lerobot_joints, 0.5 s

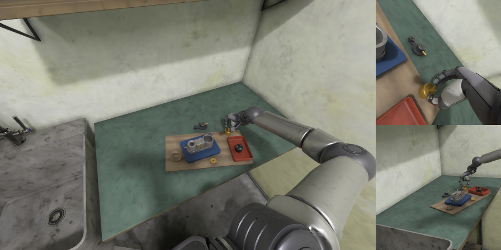R joints 130 94 31 90 -102 -35 15, 456 -482 53, 0 0 -100, 98 -18 0, 25, tips 12 20 104, 20 58 105, 6 59 105, -8 34 55. Torso joints 774. Base. Head -30 48. Camera 118 -42 645, 58 -33 -74, -50 -87 0
{"j1.pos": 130.3, "j2.pos": 93.7, "j3.pos": 30.9, "j4.pos": 90.5, "j5.pos": -102.3, "j6.pos": -34.9, "j7.pos": 14.8, "grip.pos": 32, "thumb_x.pos": 12.1, "thumb_y.pos": 20.5, "thumb_z.pos": 104.1, "index_x.pos": 20.0, "index_y.pos": 58.2, "index_z.pos": 105.0, "middle_x.pos": 5.6, "middle_y.pos": 58.9, "middle_z.pos": 104.8, "ring_x.pos": -8.3, "ring_y.pos": 33.7, "ring_z.pos": 55.2, "t1.pos": 774.1, "forward.pos": 0.0, "left.pos": 0.0, "turn_left.pos": 0.0, "pan.pos": -30.0, "tilt.pos": 48.1}

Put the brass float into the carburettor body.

{"j1.pos": 130.2, "j2.pos": 93.4, "j3.pos": 30.7, "j4.pos": 90.1, "j5.pos": -101.2, "j6.pos": -34.6, "j7.pos": 13.6, "grip.pos": 12, "thumb_x.pos": 12.3, "thumb_y.pos": 29.4, "thumb_z.pos": 104.2, "index_x.pos": 20.1, "index_y.pos": 48.4, "index_z.pos": 105.3, "middle_x.pos": 5.7, "middle_y.pos": 48.5, "middle_z.pos": 105.0, "ring_x.pos": -8.3, "ring_y.pos": 34.0, "ring_z.pos": 54.9, "t1.pos": 774.2, "forward.pos": -0.1, "left.pos": -0.1, "turn_left.pos": 0.0, "pan.pos": -29.9, "tilt.pos": 48.1}
